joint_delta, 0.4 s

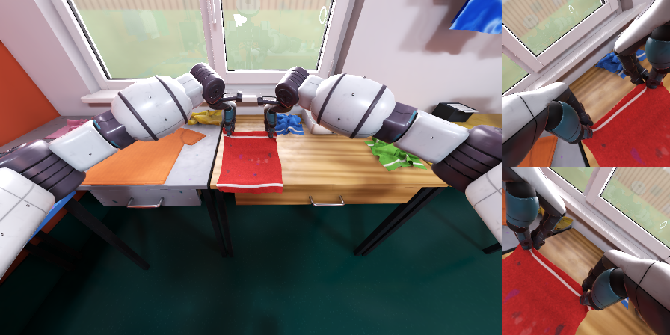R joints 117 35 -77 89 56 -70 46, 915 -83 843, 1 0 -100, 99 17 1, 0, tips 22 48 155, 30 67 156, 6 62 155. L joints 112 33 -68 88 53 -75 41, 922 95 850, 0 0 -100, -99 17 0, 0, tips 21 -47 154, 30 -62 155, 5 -61 155. Torso joints 266. Base. Head 0 42. Camera 266 0 1221, 74 0 -67, 0 -100 0

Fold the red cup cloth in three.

R500491502478502506488500t501515495i499490496m500496498 L502490501478500506488500t502486496i499508497m501503498 B500500500
